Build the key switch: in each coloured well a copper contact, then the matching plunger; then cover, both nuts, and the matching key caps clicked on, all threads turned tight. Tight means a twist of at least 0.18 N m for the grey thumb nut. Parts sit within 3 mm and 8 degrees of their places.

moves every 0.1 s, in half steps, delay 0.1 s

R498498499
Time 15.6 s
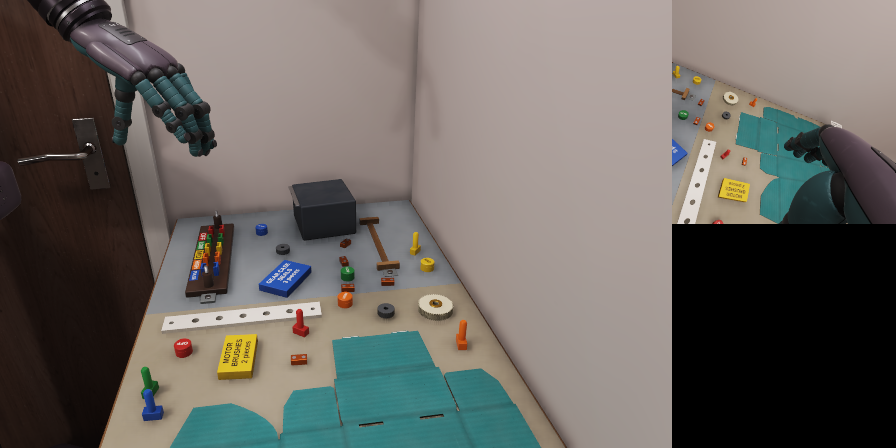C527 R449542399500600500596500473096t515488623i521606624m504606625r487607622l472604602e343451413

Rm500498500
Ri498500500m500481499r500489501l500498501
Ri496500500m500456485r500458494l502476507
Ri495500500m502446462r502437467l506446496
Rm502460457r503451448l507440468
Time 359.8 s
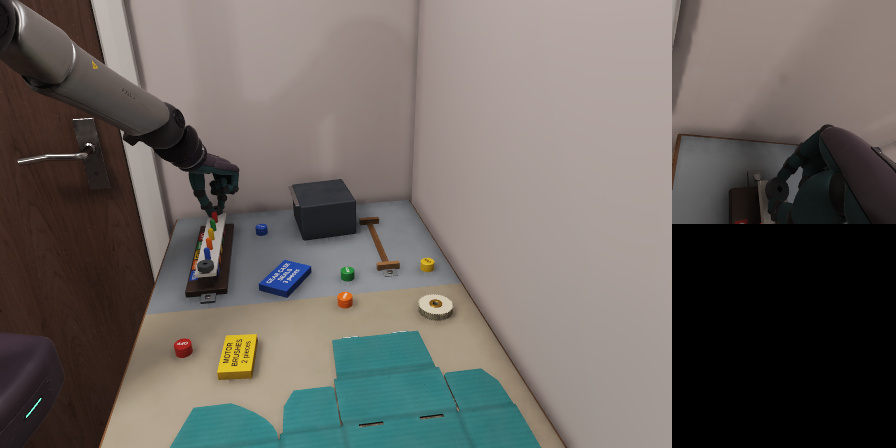C527 R438605485501600504545496589009t513530624i515563625m507544566r490541558l479540553e409505385

R499498497500524500500
R500498496500524500500
R502498496501524498500t509529488i506470487m500501499r499501499
R502498496501522498500
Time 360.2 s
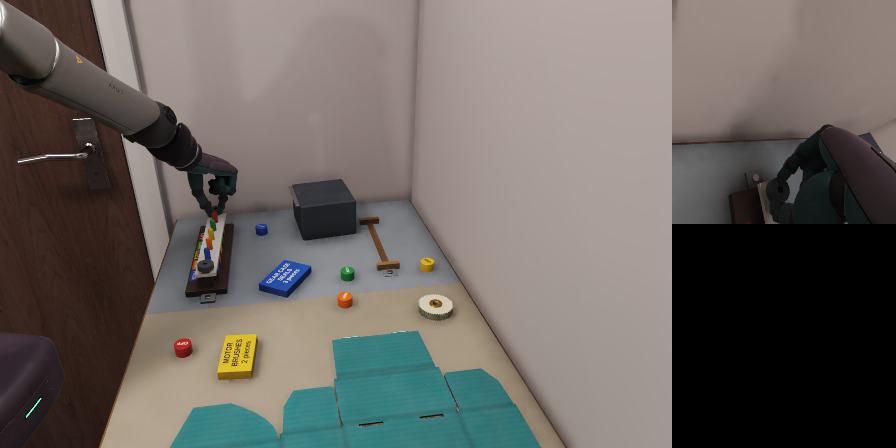C527 R438605485502600504556496583008t511530623i515563625m507544563r490541557l478541551e403504388

R502498496500518500500
R502498496500514500500t511529488r500502499
R502498496498512499500
R500498496498510499500
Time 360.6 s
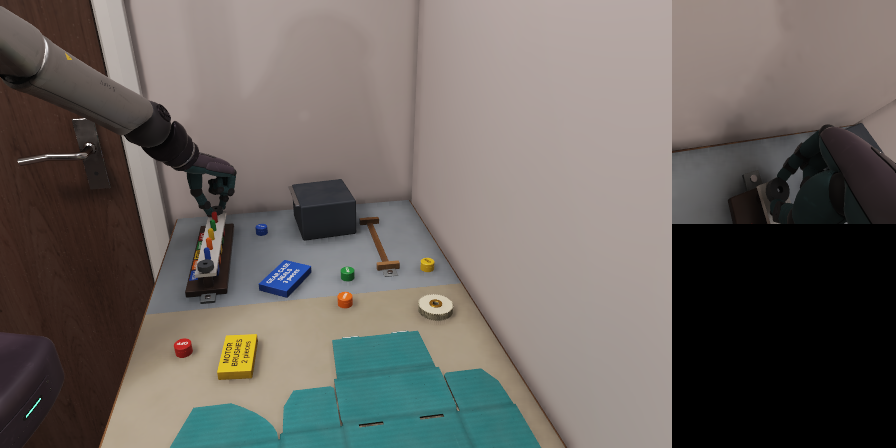C527 R438605486502600504563496577009t511530624i515563625m507545562r490543556l478541551e398504390

R502498496500510500500
R502498496500508500500
R502498496500510500500
R499498497500500500500t512530488
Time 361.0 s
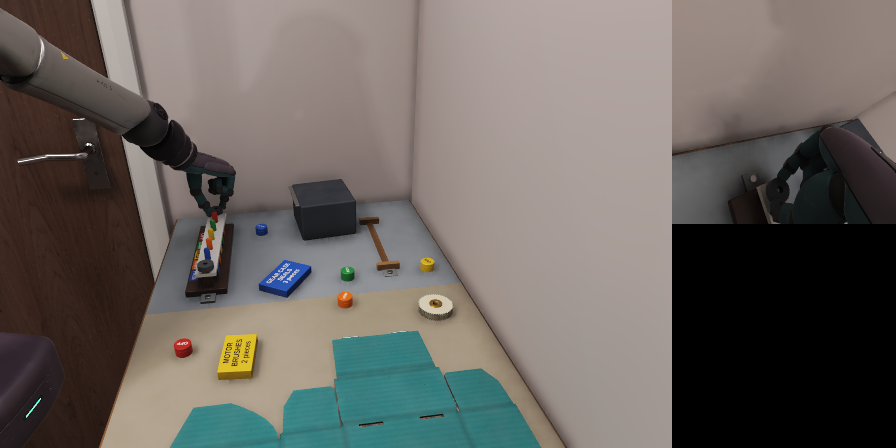C527 R438605486502600504567496574009t511530624i515563625m507545562r490543556l478541551e396504391

hold
hold
hold
hold
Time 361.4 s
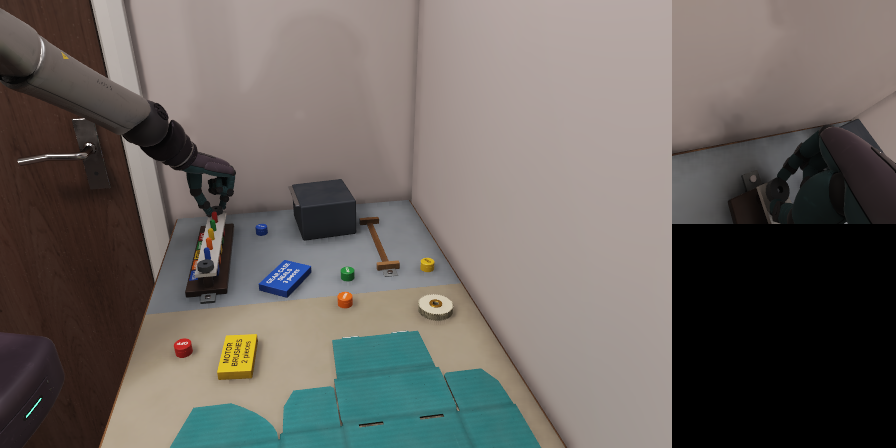C527 R438605486502600504566496575009t511530624i515563625m507545562r490543556l478541551e396504391

R499498497500508500500t513530487i506471487
R499498497500514500500
R499498497500514500500
hold
hold
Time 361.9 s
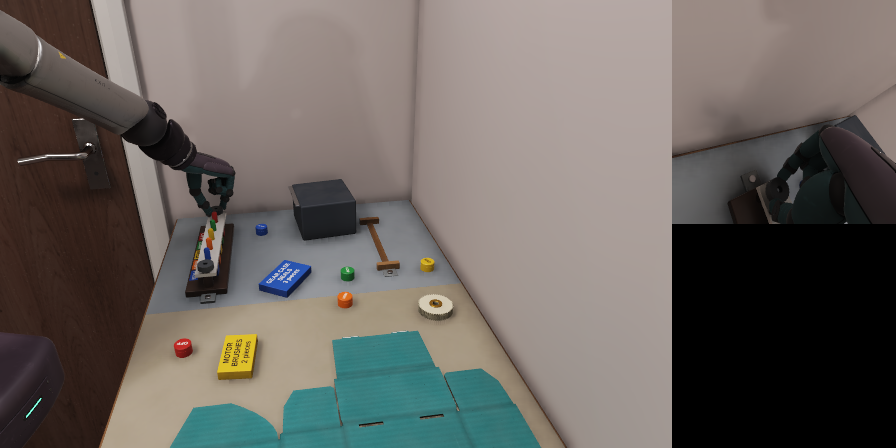C527 R438605486502600503570496572009t512530624i515563625m507545562r490543556l478541551e394505392

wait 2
Rt507516495i502485495
Rt500501500i500499500
Rt500498500i500502500
Rt501496500i500504500
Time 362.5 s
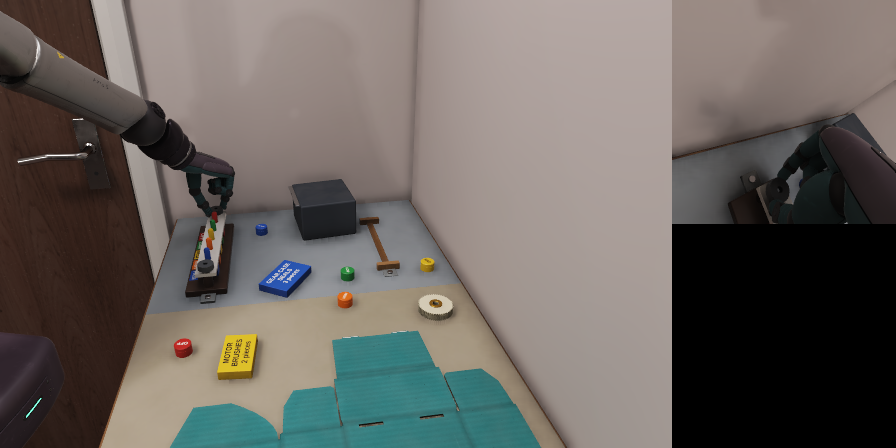C527 R438605486502600503571496571011t511529624i515565625m507545562r490543556l478541551e394505393

Rt502494500i500505500m500499503r500499502l500499501
Rt503495500i500505500m500498507r500496504l501497503
Rt502498501i500502500m500498507r500499505l500498505
Rt502500501m499500506r500499503
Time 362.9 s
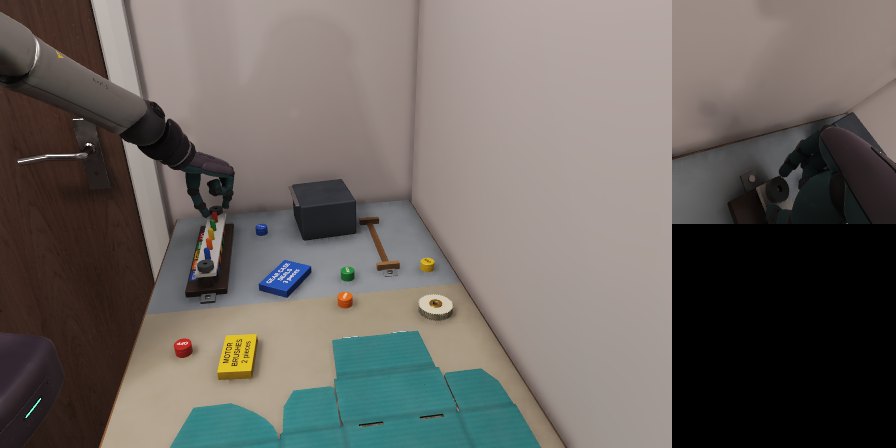C527 R438604485502600503571496570019t513523624i515571625m507543567r490541559l479539553e394505393

Ri500499500m499501505r500501504l500500502
Rt501501500m500500502l501500502
Rm500500502r500501503
Rm500500502r500500502l501500502
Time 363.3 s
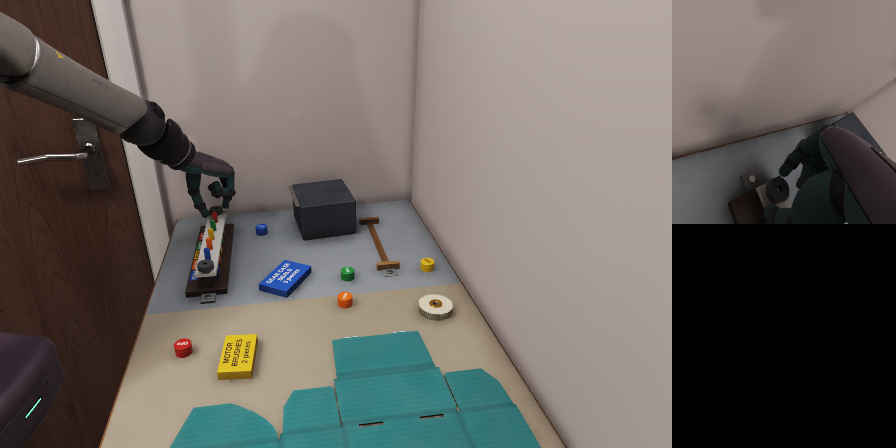C527 R438604485502600503571496570018t515524624i515570625m506543573r490542563l479539557e394505393

Rl500500502
Rr500499501
Rr500499501l500500501
hold
Rr500499501
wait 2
R499490497t500498500i500501500
R499480497
R501468498
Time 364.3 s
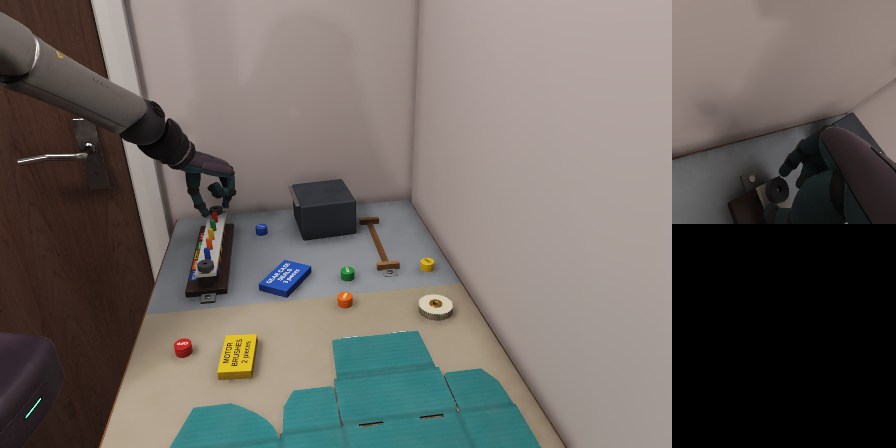C527 R438604485502600503571496570019t515523624i515571625m506543574r490540566l479539559e394505393

R505460498
R527462495
R553470492497500501500
R583488489496500503500
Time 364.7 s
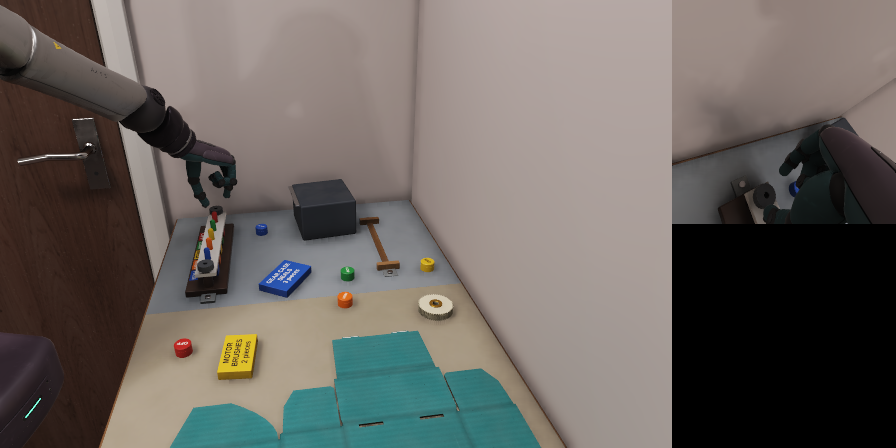C527 R439599485503600504571496570020t515522624i515571625m506543574r490540566l479539559e395503390

R602506487496500503500
R600530486496500503500
R581546488
R553552492499500502500
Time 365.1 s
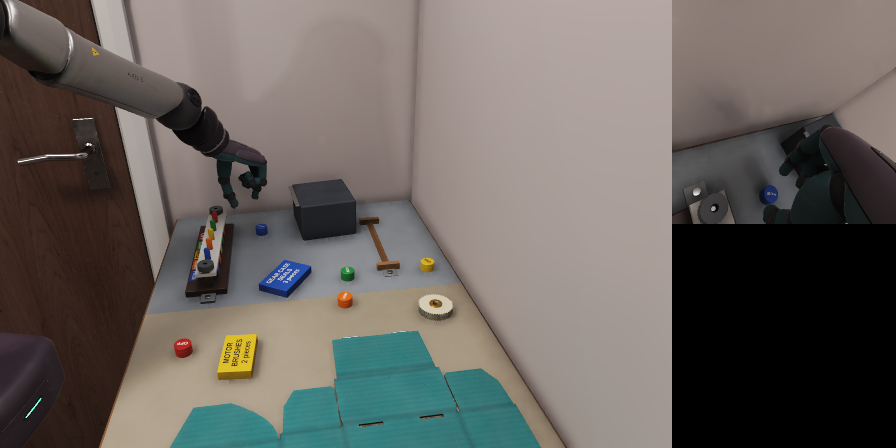C527 R454599484501600501571498570020t515522624i515571625m506543574r490540566l479539559e404506390

R529548496499500502500
R511532496
hold
hold
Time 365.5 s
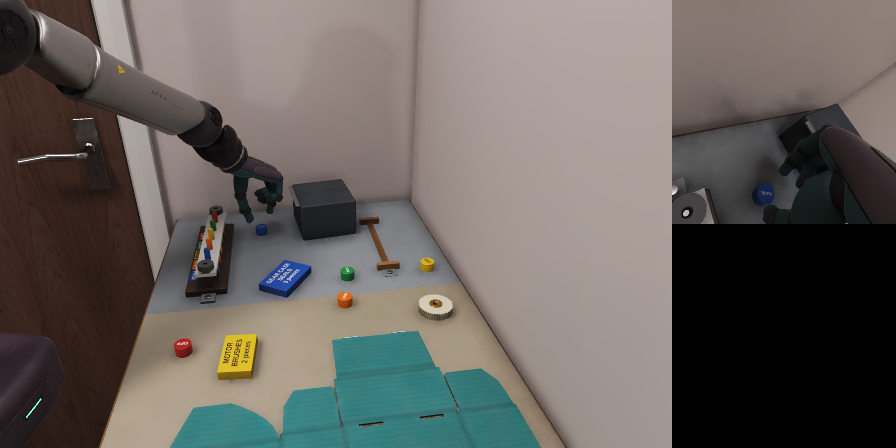C527 R461607483500600500571500570020t515522624i515571625m506543574r490540566l479539559e409510393

hold
hold
R498514499
R498526499
R498532499
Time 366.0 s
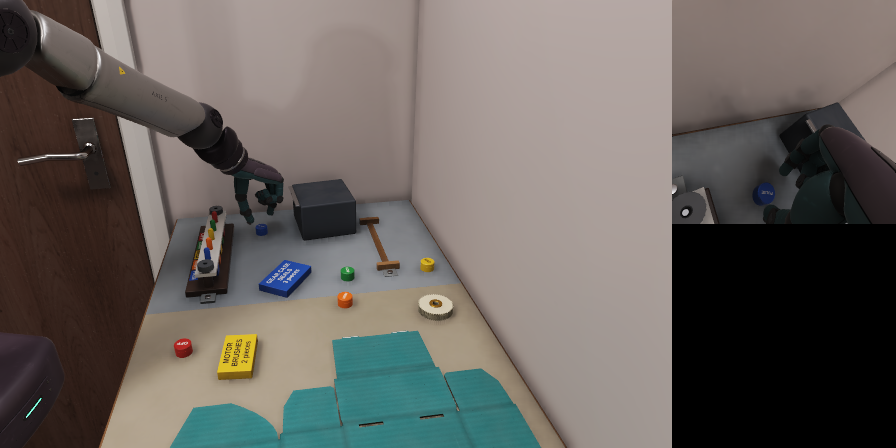C527 R461608483500600500571500570020t515522624i515571625m506543574r490540566l479539559e409510393

R498528499
R496524498
R497522496
hold
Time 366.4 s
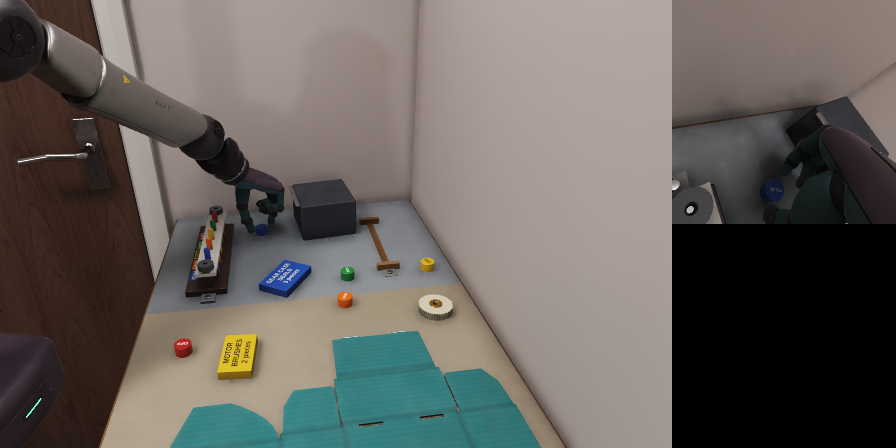C527 R461613483500600500571500570020t515522624i515571625m506543574r490540566l479539559e410512396

hold
R498500499
hold
hold
Rt500506500i500495500
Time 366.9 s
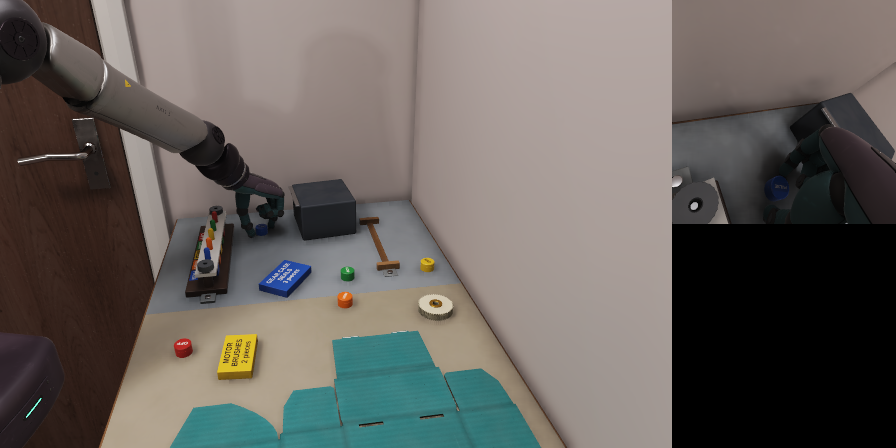C527 R461615483500600500571500570020t515522624i515571625m506543574r490540566l479539559e409512397

hold
Rt500505500i500495500
Rt500505500i500495500
Rt500504500i500495500
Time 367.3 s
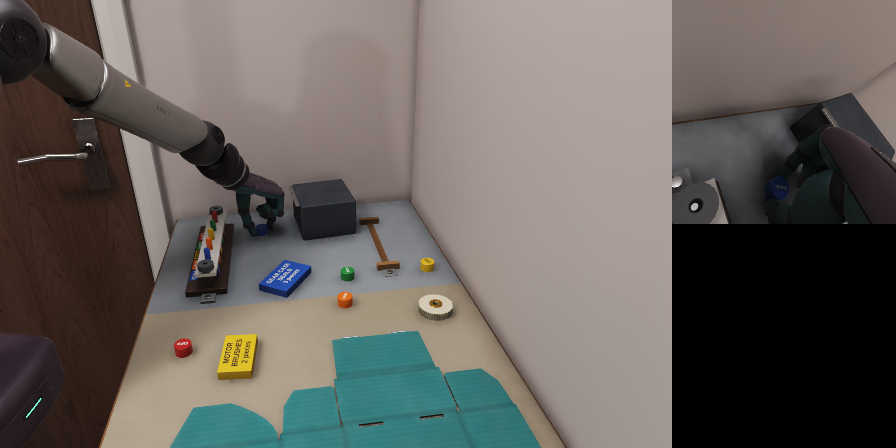C527 R461615483500600500571500570012t515528624i515566626m506543574r490540566l479539559e409512397

Rt500502500i500497500
Rt500504499i500496499m500500499
Rt501508497i501492497m500500497r500500498l500501498
Rt501511496i502488496r500500497l501500497
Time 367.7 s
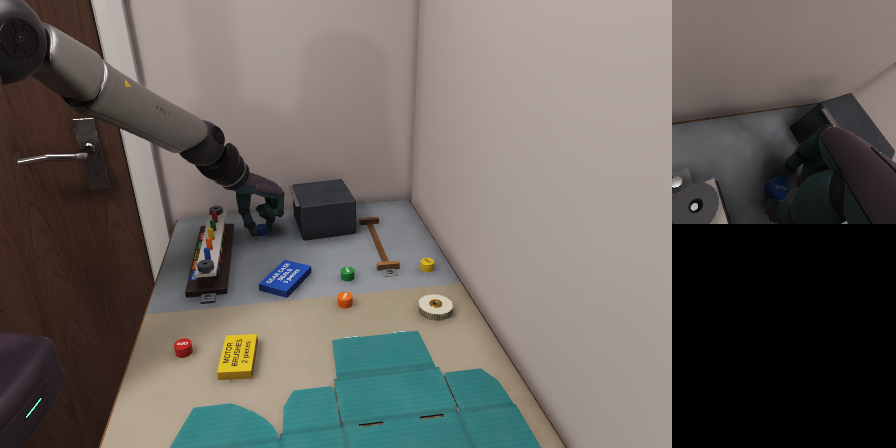C527 R461615483500600500571500570010t515529625i515565626m506543574r490540566l479539559e409512397

Rt501511497i502489497m500500497r500500497l501501497
R499492497m500500497r500500497l501501498
R499482497t501511497m500500497r500500497l501500498
R498460495500502500500m500500497r500500497l500500498
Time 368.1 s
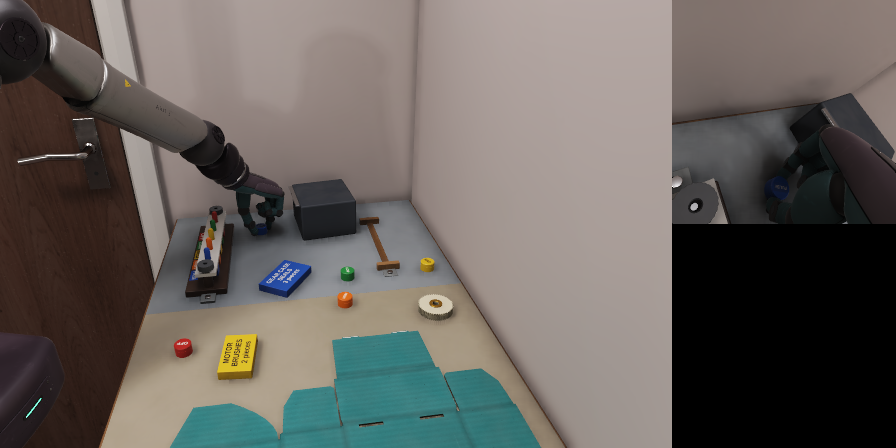C527 R461615483500600500571500570009t515530624i516564625m506543570r490540563l479540556e409512397

R494436488500504500500
R487420467500506500500m500500497r500500497l500500498
R476412439500508500500
R463420411500508500500m500500497r500501498l500501498
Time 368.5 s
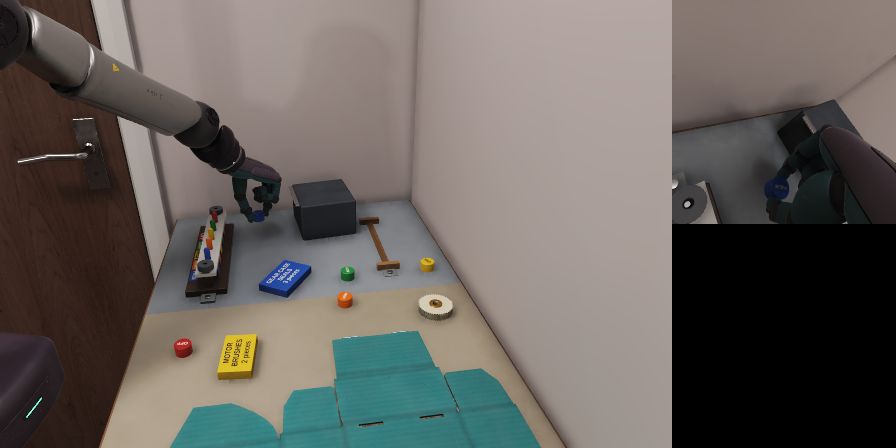C527 R460605480500600500573500569009t515530624i516564625m506544566r490540559l479540553e408508392

R456436390500508500500
R451456376500508500500
R450474369498510499500m500501498r499501499l500501499
R450490374500510500500
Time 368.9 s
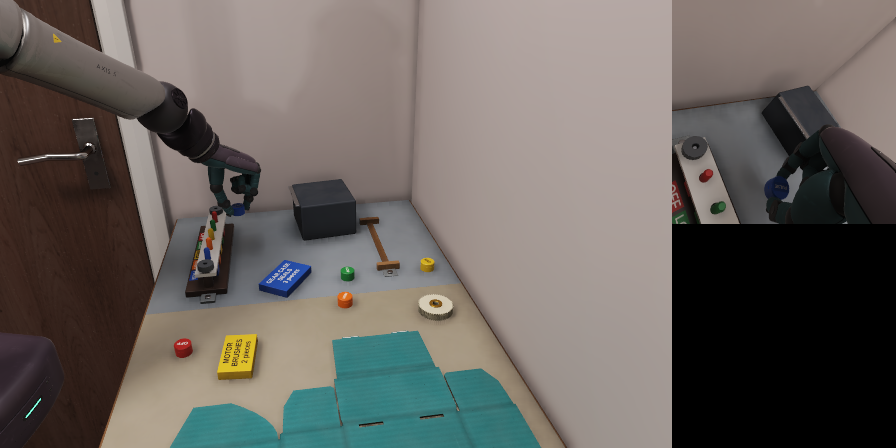C527 R454596465500600501575499566009t515530624i516564625m506544564r491541558l479541552e399498378

R452504383499508502500
R462514404499506502500m500501500r500502499
R470520428
R481520453498504499500
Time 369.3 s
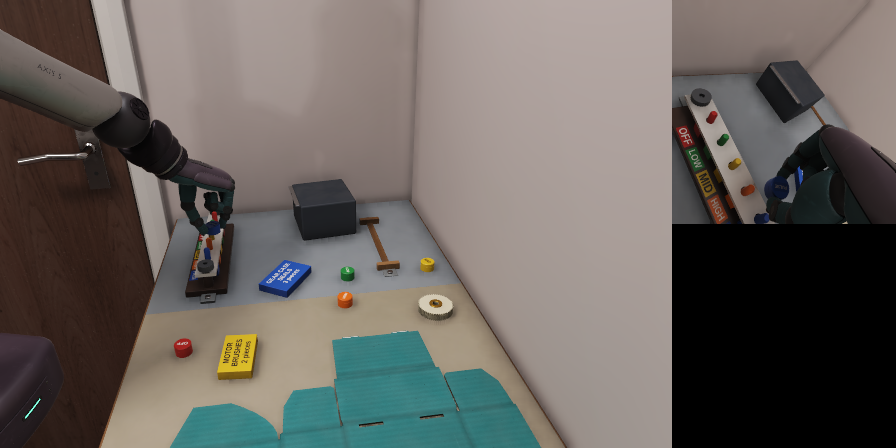C527 R446595445500600501579500561009t515530624i516564625m506545562r490542556l478542551e390493364

hold
hold
hold
R499500497
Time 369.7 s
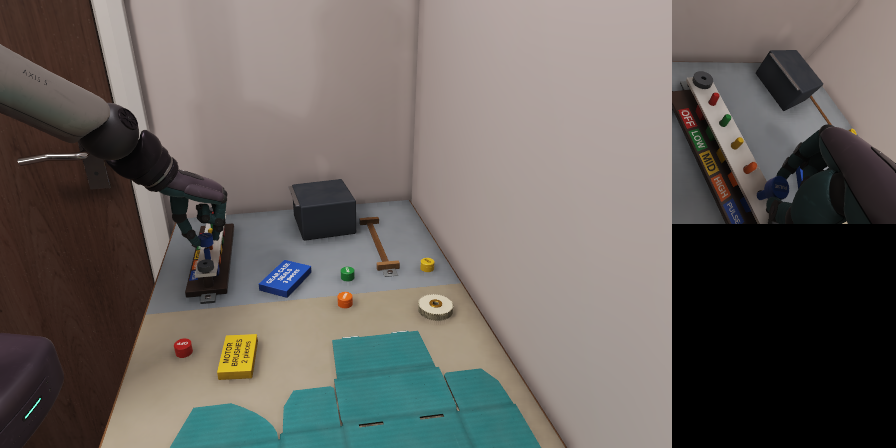C527 R444598441500600500580500560009t515530624i516564625m506545563r490543556l478542551e387492361

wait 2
R499502497
R499504497
R499506497
R498508499
R498510499
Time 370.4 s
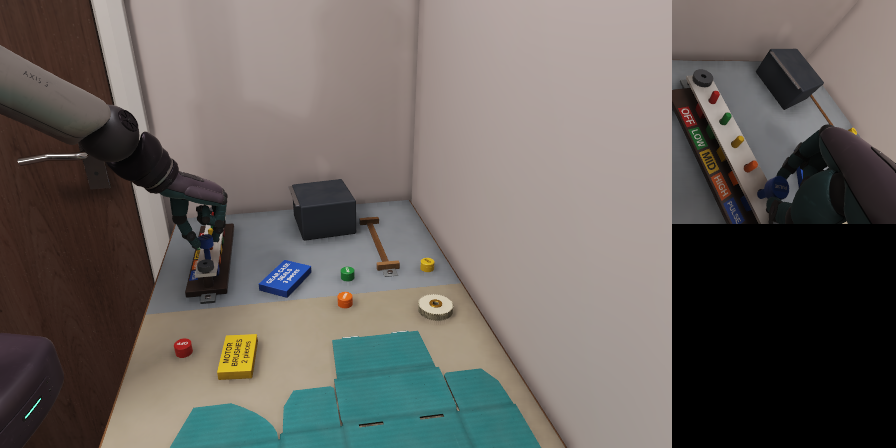C527 R444598440500600500580500560009t515530624i516564625m506545563r490543556l478542551e388492362

R498512499
R499514497
R499512497
R499508497
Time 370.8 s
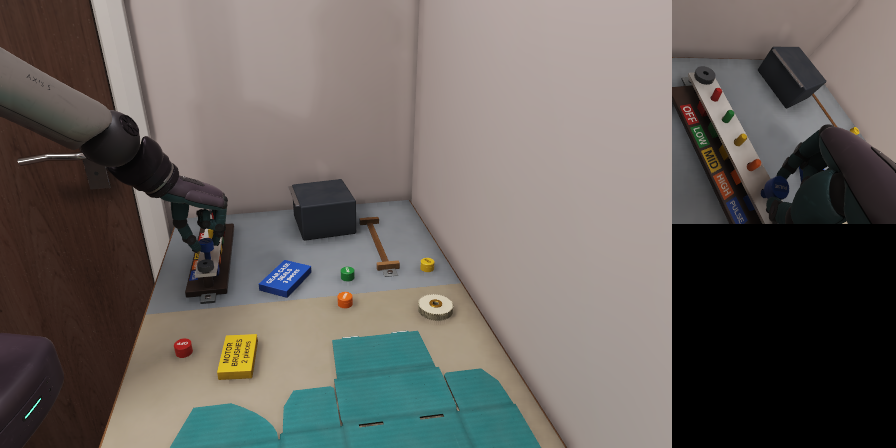C527 R444600441500600500580500560009t515530624i516564625m506545563r490543556l478542551e388492363

R498504499502500501500
R498500499
hold
hold
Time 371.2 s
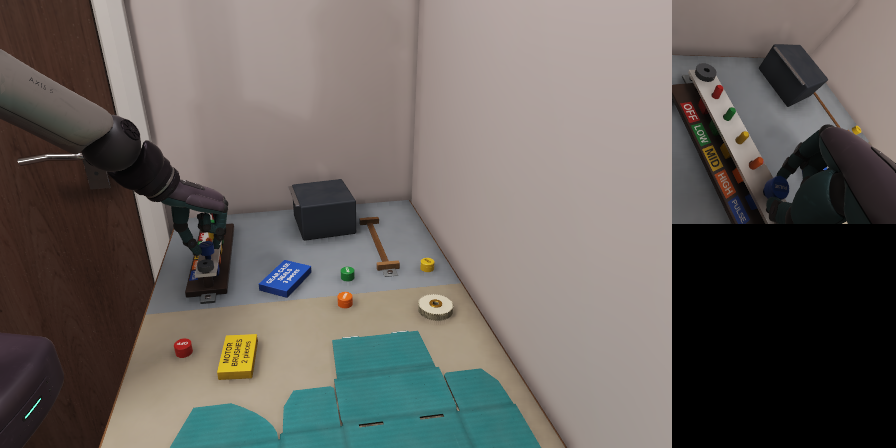C527 R444602440500600500580500560009t515530624i516564625m506545563r490543556l478542551e388492364

hold
R499502497t502518494i502481493m500500501r500500501l500500501
R499504497t504529489i505471487
R499508497t504530488i506470486
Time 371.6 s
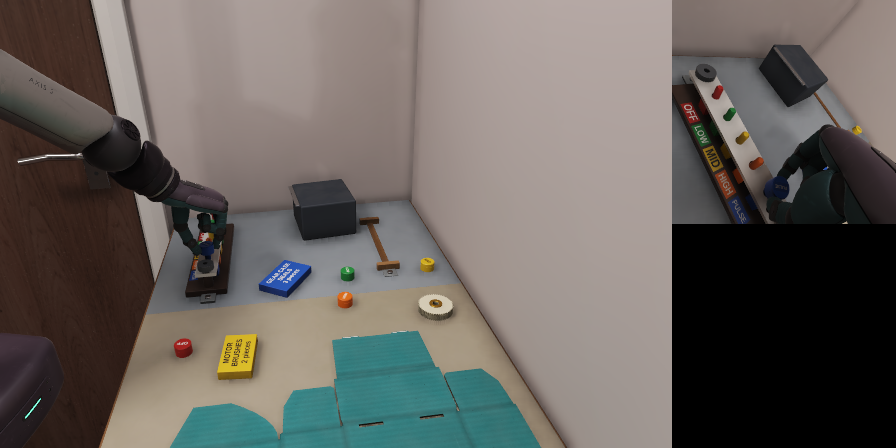C527 R444602440500600501580500560009t515530624i515563625m507545563r490543557l478542551e388492364

R499510497r500500499l500500499
R499512497
R499514497m500500499
R499514497
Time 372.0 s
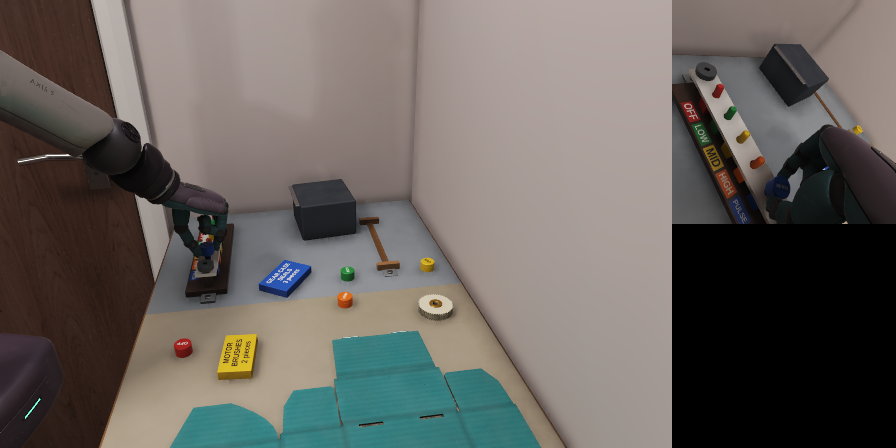C527 R444602440500600501580499560008t516531624i515563625m507545563r490543556l478542551e388493365

hold
R499504497
R499498497
Rt503531487
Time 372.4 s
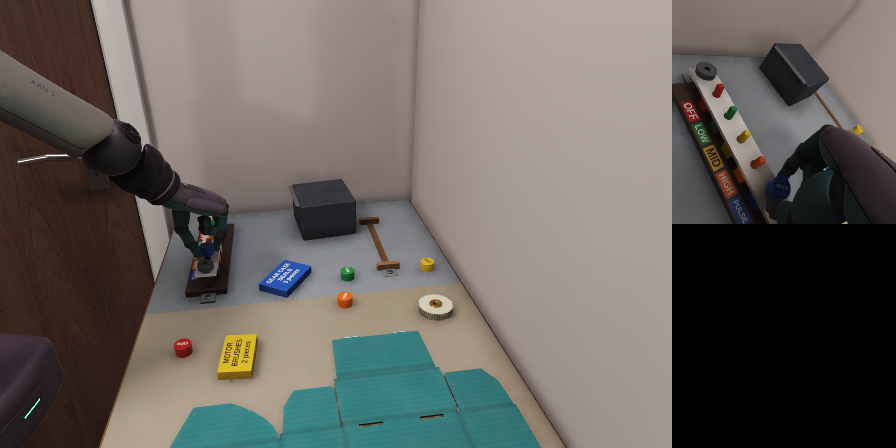C527 R444603441500600501580499560008t516531624i515562624m507545562r490543556l478542551e389493365

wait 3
Rt501516495i502485495
Rt500499500i500499500
Rt500498500i500502500
Rt500496500i500504500
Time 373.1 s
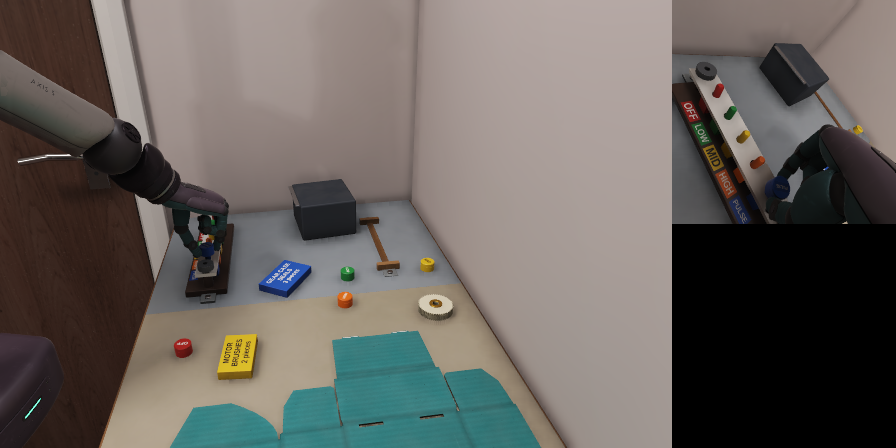C527 R444603441500600501580500560010t516529624i515564625m507545562r490543556l478542551e389493365

Rt500493500i500507500m500500502r500499502l500499501
Rt500493500i500508500m500499506r500497503l501497503
Rt500496500i500504500r500498506l500499504
Rm500500506r500499504l501499503
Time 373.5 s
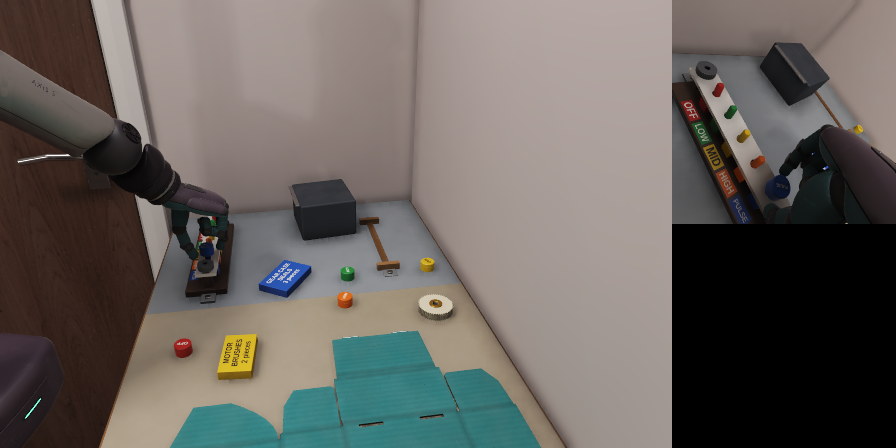C527 R444603440500600500580500560019t515523624i515570625m507545565r490541558l478540552e389493365

Rm500500506r500500503l501500505
Rr500500502
Rm500499503r500500502l500500504
Rr500500502l500500502
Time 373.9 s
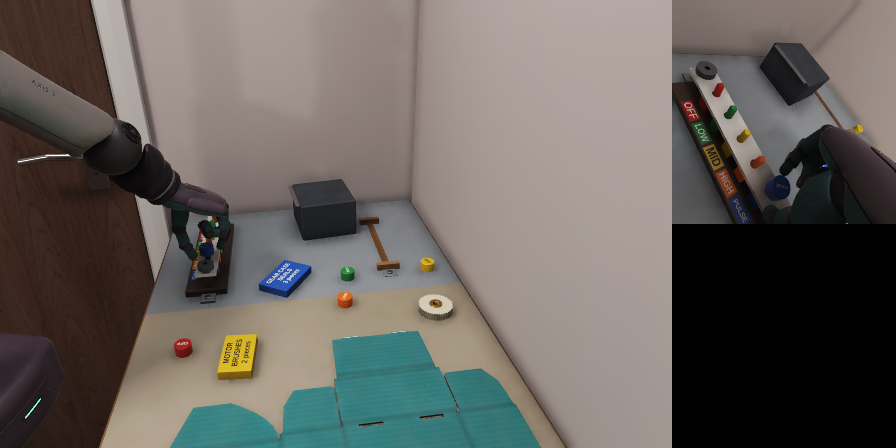C527 R444603440500600501580500560021t515522624i515572625m507544573r490540563l479539558e389493365

R499490497r500500502
R499470497r500500502
R506446496500498500500
R517428493
R542422482500496500500
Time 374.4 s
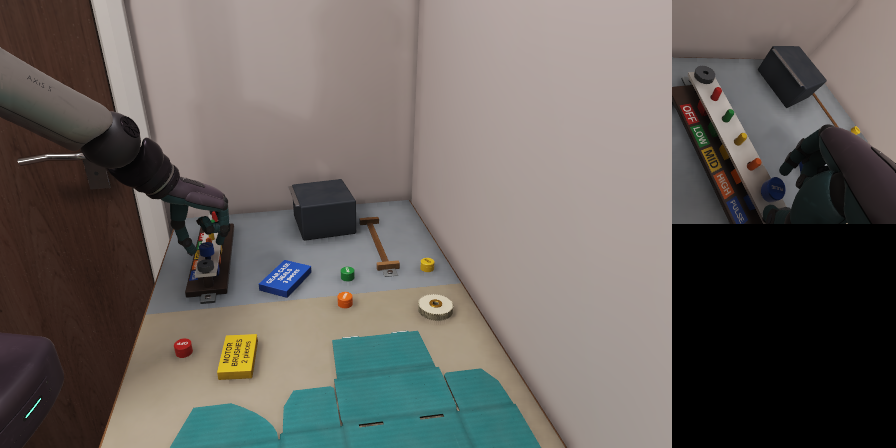C527 R444599440500600501580500561021t515522624i515572625m507543574r490540566l479539560e388492362

R571424472500494500500
R601436462500494500500
R619452456500494500500
R630472452500492500500
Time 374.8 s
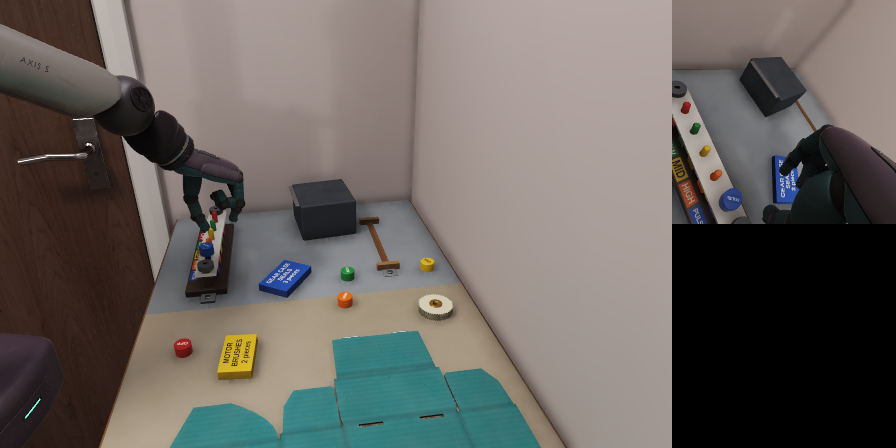C527 R454587437500600500578500562021t515522624i515572625m507543574r490540566l479539560e388491356

R635488450
R635506450500492500500
R633522451501492498500
R626542452501492498500
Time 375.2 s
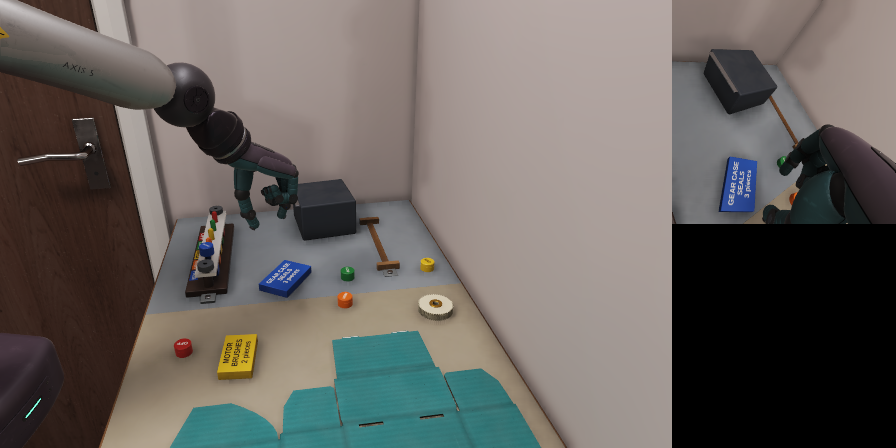C527 R476584430499600500576501565021t515522624i515572625m507543574r490540566l479539560e397493358

R616562454501494498500
R599580461501494498500
R575590470
R547586481501496498500
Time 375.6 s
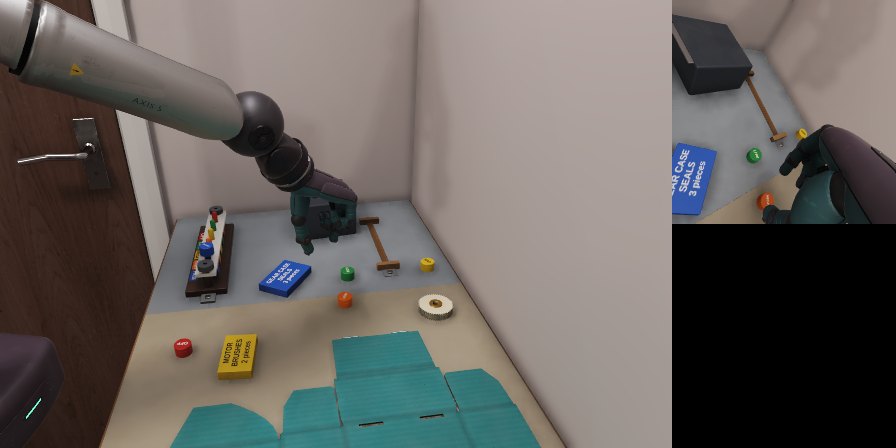C527 R496593422499600500573500568021t515522624i515572625m507543574r490540566l479539560e414498359

R524574487499496497500
R510552494
R502530496500498500500
hold
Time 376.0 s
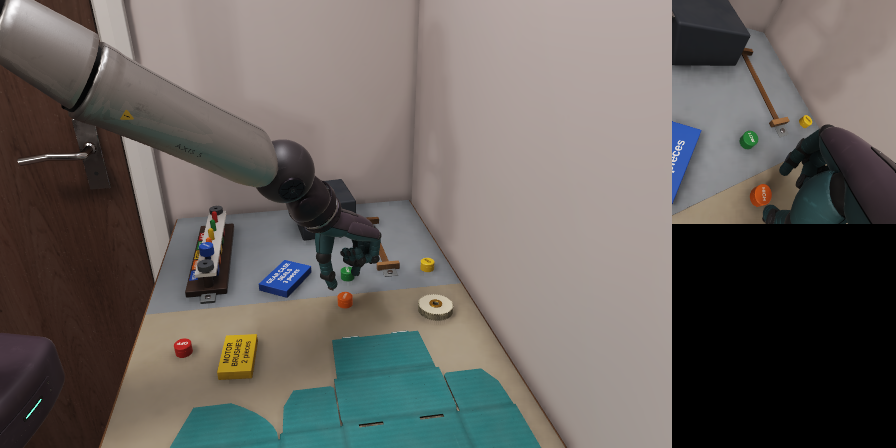C527 R502605420500600500572500570021t515522624i515572625m507543574r490540566l479539560e424503358

R499502497
R498498499
hold
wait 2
R498512499
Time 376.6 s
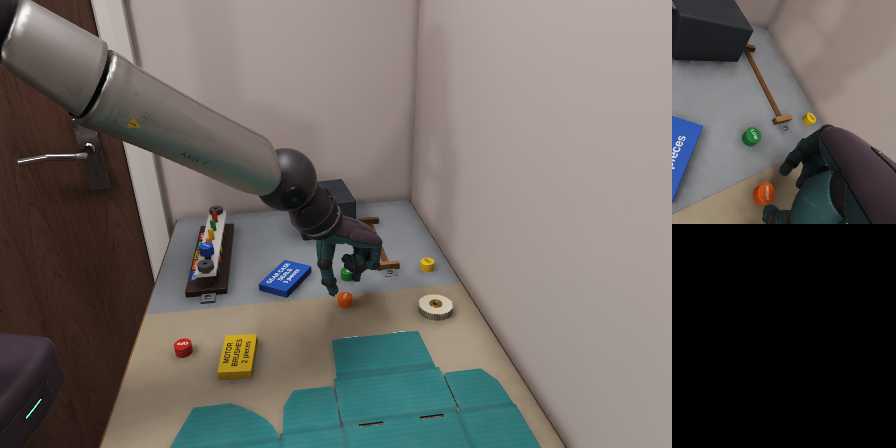C527 R502608420500600500571500570021t515522624i515572625m507543574r490540566l479539560e426504358

R496524498
R496530498
R496528498
R498524499
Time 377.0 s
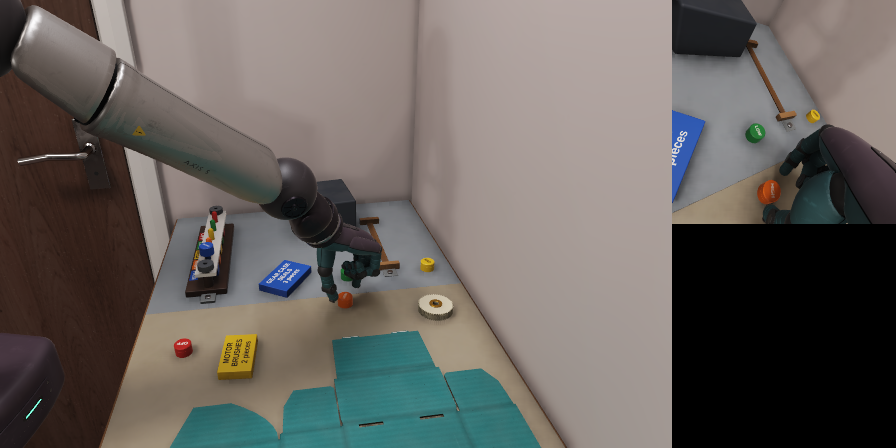C527 R502612420500600500571500570021t515522624i515572625m507543574r490540566l479539560e427505358

R498522499
hold
R496508498
hold
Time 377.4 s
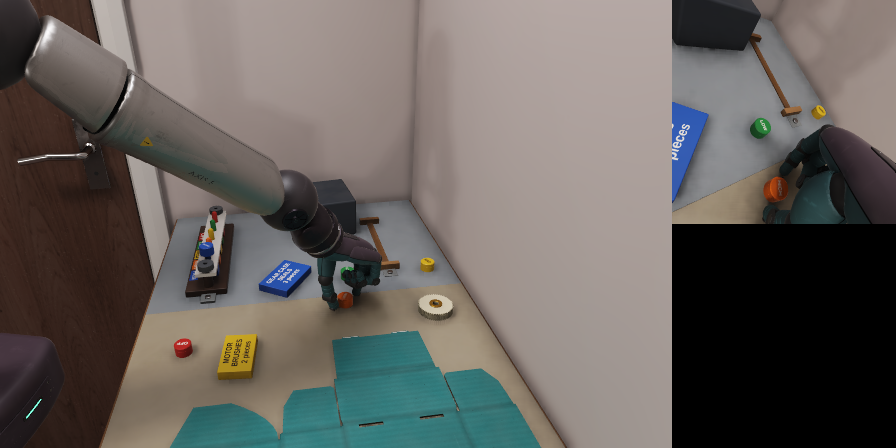C527 R502615420500600500571500570021t515522624i515572625m507543574r490540566l479539560e429507359

hold
hold
Rt500505500i500497500
hold
Ri500497500
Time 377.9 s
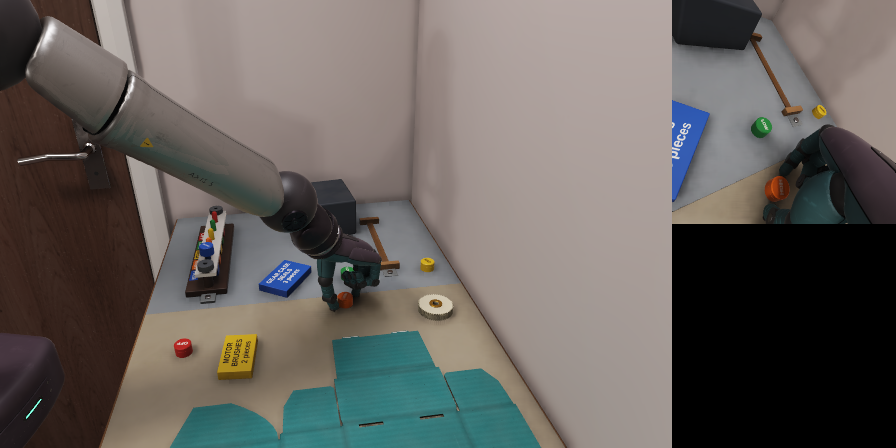C527 R502615420500600500571500570018t515524624i515570625m507543574r490540566l479539560e430507359

Rt500504500i500497500
hold
Rt500503500i500497500
Rt500503500i500497500
Rt500503500i500497500
